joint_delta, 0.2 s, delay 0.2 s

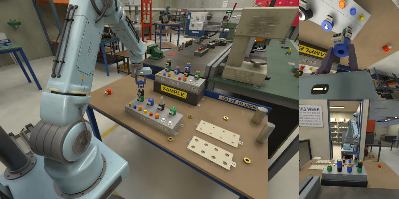R joints -21 32 -5 102 -10 53 -43, 542 154 214, 0 1 -100, -68 73 1, 37. Torso joints 516. Base. Camera -3 -343 572, 67 50 -55, 60 -80 0

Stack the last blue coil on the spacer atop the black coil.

R549516400488568513638463 B500500500
